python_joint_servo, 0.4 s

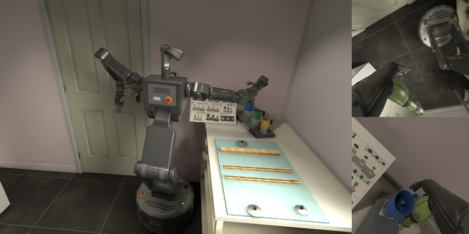R joints 41 80 -19 61 99 -78 -45, 436 -625 198, 1 1 -100, 94 33 1, 94, tips 15 -8 124, 24 102 126, 7 101 125, -10 40 66, -21 39 59. L joints 16 133 -61 138 116 -70 31, 24 378 162, -88 -37 -30, -21 -25 94, 96, tips 15 12 123, 21 -106 124, 4 -106 125, -13 -107 122, -28 -104 102. Torso joints 458. Base. Camera -1319 -438 785, 88 23 -42, 27 -96 2
right.servo_j([0.708, 1.402, -0.337, 1.067, 1.732, -1.360, -0.780])
right.gripper.move(0.094)
right.move_thumb(0.015, -0.008, 0.124)
right.move_index(0.024, 0.102, 0.126)
right.move_middle(0.007, 0.101, 0.125)
right.move_ring(-0.010, 0.040, 0.066)
right.move_little(-0.021, 0.039, 0.059)
left.servo_j([0.277, 2.327, -1.059, 2.412, 2.017, -1.220, 0.545])
left.gripper.move(0.096)
left.move_thumb(0.015, 0.012, 0.123)
left.move_index(0.021, -0.106, 0.124)
left.move_middle(0.004, -0.106, 0.125)
left.move_ring(-0.013, -0.107, 0.122)
left.move_little(-0.028, -0.104, 0.102)
torso.move(0.458)
base.move(0.000, 0.000, 0.000)

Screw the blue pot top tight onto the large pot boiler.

right.servo_j([0.923, 1.277, -0.361, 0.886, 1.630, -1.579, -1.048])
right.gripper.move(0.095)
right.move_middle(0.007, 0.102, 0.125)
right.move_ring(-0.010, 0.040, 0.065)
left.servo_j([0.277, 2.328, -1.059, 2.413, 2.016, -1.219, 0.545])
